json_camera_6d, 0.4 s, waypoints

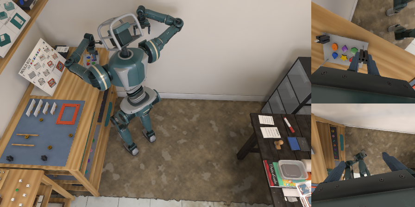R -115 -595 1808, -1 58 81, 96 -23 17, 110. L -541 -412 1884, -1 59 81, 17 80 -58, 23. Base. Camera 1402, 0 -59 -81
{"right": {"position": [-0.115, -0.595, 1.808], "rotation": [-0.287, -0.780, 0.556, 0.958, -0.228, 0.175], "gripper": 0.110}, "left": {"position": [-0.541, -0.412, 1.884], "rotation": [0.985, -0.134, 0.107, 0.171, 0.799, -0.576], "gripper": 0.023}, "base": [0.000, 0.000, 0.000]}

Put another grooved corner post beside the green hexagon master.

{"right": {"position": [-0.115, -0.595, 1.808], "rotation": [-0.287, -0.780, 0.556, 0.958, -0.228, 0.175], "gripper": 0.110}, "left": {"position": [-0.541, -0.409, 1.888], "rotation": [0.985, -0.135, 0.106, 0.171, 0.799, -0.576], "gripper": 0.000}, "base": [0.000, 0.000, 0.000]}
